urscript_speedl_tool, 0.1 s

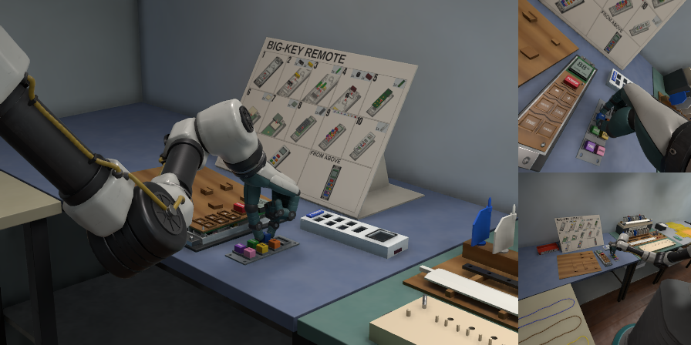R 7 555 1348, -6 100 -5, 77 8 63, 2, tips 15 34 124, 16 59 126, 6 44 71, -9 40 63, -21 39 57. Base. Camera 582, 0 32 95, 100 1 0

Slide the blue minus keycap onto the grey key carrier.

speedl(in_tool([0.000, 0.006, 0.016, 0.00, 0.00, 0.00]), a=5)
rq_move(255)
set_thumb([0.000, 0.000, 0.000])
set_index([0.000, 0.000, 0.000])
set_middle([0.000, 0.000, 0.000])
set_ring([0.000, 0.000, 0.000])
set_little([0.000, 0.000, 0.000])
set_base([0.000, 0.000, 0.00])
